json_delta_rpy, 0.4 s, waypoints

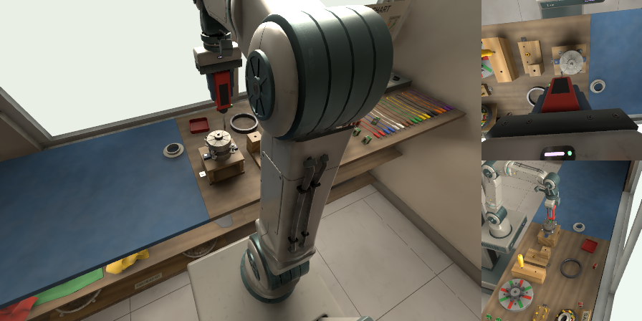R 466 -31 293, -2 -1 -100, 0 100 -1, 42. Camera -8 119 576, 59 -26 -76, -41 -91 0

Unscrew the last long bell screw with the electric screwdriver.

{"arm": {"position": {"x": 1.4, "y": 0.5, "z": -9.8}, "rotation": {"roll": -0.1, "pitch": 0.5, "yaw": 0.0}, "grip": 0.29}}
